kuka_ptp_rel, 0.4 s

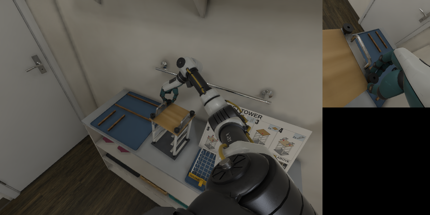R joints 31 52 70 76 -87 -55, 481 -521 254, 0 0 -100, 73 68 0, 21, tips 15 27 125, 24 63 125, 6 63 125, -10 40 66, -22 39 60. Torso joints 459. Base. Head -43 43. Camera 53 -63 786, 53 -50 -68, -68 -73 0

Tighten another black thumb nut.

PTP_REL {A1 -12.54, A2 4.86, A3 13.65, A4 -4.48, A5 14.88, A6 27.68}
GRIP(3.8)
SET_thumb({thumb_x 1.1, thumb_y 9.5, thumb_z -2.3})
SET_index({index_x -0.9, index_y -4.4, index_z -1.2})
SET_middle({middle_x 0.0, middle_y -4.6, middle_z -1.1})
SET_ring({ring_x 0.0, ring_y -0.1, ring_z -4.0})
SET_little({little_x 1.3, little_y 0.0, little_z -3.6})
